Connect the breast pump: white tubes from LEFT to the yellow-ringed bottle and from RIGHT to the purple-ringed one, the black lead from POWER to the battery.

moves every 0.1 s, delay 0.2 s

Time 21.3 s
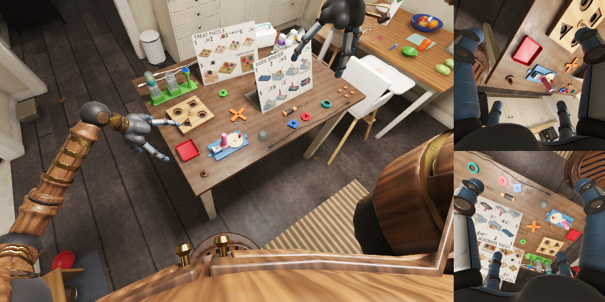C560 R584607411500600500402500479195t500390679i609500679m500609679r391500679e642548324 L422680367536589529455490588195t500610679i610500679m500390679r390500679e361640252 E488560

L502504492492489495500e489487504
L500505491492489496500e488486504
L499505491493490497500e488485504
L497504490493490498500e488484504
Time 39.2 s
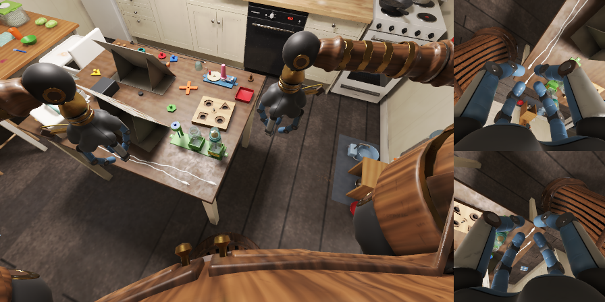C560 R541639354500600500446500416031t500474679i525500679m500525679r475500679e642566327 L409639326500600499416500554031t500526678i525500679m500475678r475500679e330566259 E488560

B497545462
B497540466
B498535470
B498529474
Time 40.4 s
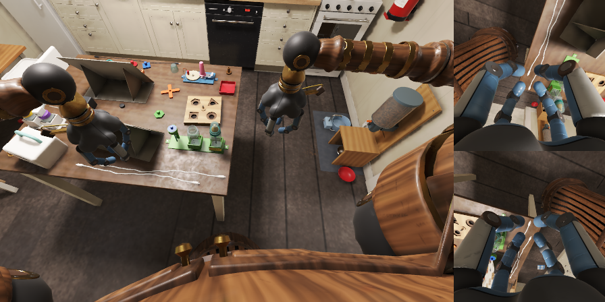C560 R541638354500600500446500416031t500474679i525500679m500525679r475500679e642566327 L409639326500600499416500554031t500526678i525500679m500475678r475500679e330566259 E488560

B503526491
B503533489
B504538486
B505543484
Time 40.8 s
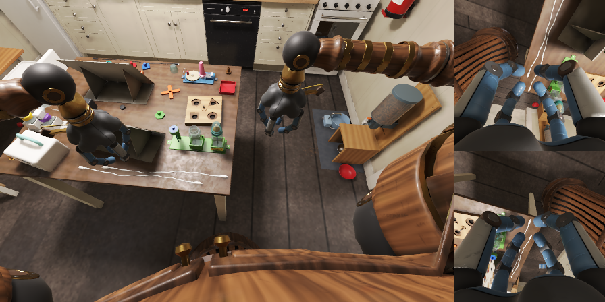C560 R540639354500600500446500416031t500474679i525500679m500525679r475500679e640566327 L408639326499600499416500554031t500526678i525500679m500475679r475500679e328566258 E488560

B505548482
B506552480
B506555479
B507559478
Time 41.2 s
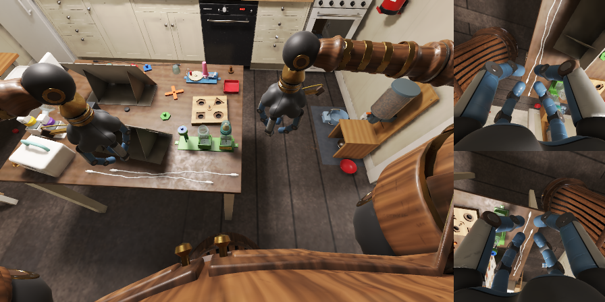C560 R541639354500600500446500416031t500474679i525500679m500525679r475500679e641566327 L409639326500600499416500554031t500526678i525500679m500475678r475500679e329566259 E488560

B507561478
B507563477
B507564476
B508564476
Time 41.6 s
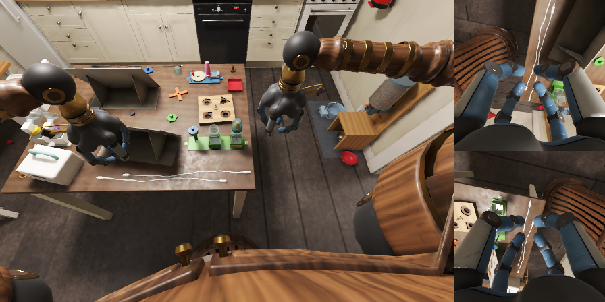C560 R541639354500600500446500416031t500474679i525500679m500525679r475500679e641566327 L409639326500600499416500554031t500526678i525500679m500475678r475500679e329566259 E488560

B508563477
B507562477
B507561477
B507558478
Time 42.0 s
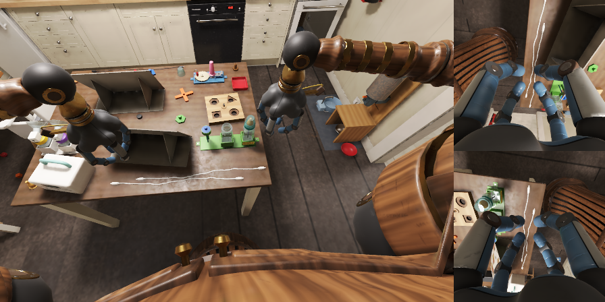C560 R541638354500600500446500416031t500474679i525500679m500525679r475500679e642566327 L409639326500600499416500554031t500526678i525500679m500475678r475500679e330566259 E488560

B506555480
B505551481
B505547482
B505542484
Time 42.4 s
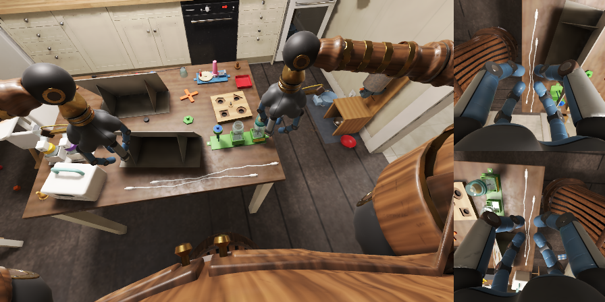C560 R541638354500600500446500416031t500474679i525500679m500525679r475500679e642566327 L409639326500600499416500554031t500526678i525500679m500475679r475500679e330566259 E488560

B504536487
B503530489
B502524491
B502518493
